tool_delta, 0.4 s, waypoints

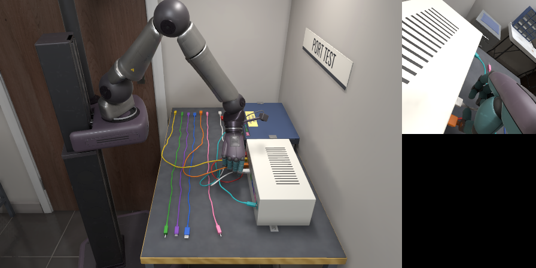R 120 652 808, 3 100 3, -6 3 -100, 10, tips 17 29 107, 18 64 108, 6 44 72, -10 41 64, -22 39 59. Base. Camera 710, -1 52 85, 100 1 0

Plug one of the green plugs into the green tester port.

R452531484499500533498t500502500i500498500m500500502r500499502l501500501 B500500500
